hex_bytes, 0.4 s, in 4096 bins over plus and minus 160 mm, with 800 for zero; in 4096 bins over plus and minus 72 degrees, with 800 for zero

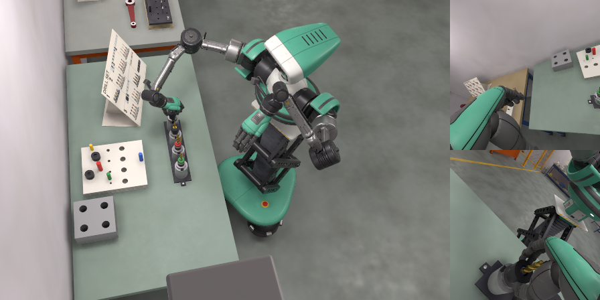R -127 1691 1242, 0 100 2, 90 0 43, 35, tips 15 21 124, 24 71 126, 6 71 125, -11 42 56, -22 42 51. L 183 1294 855, 0 100 0, 74 0 67, 96, tips 15 12 123, 21 -106 124, 4 -106 125, -13 -107 122, -28 -104 102. Base. Camera 1834, 7 85 52, 100 -8 0

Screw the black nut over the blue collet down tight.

8037FB80D7FF805D4BC9D800800800800800800800800800800800800800800800800800800800800800000800800800800800800800800800800800800800800800800800800
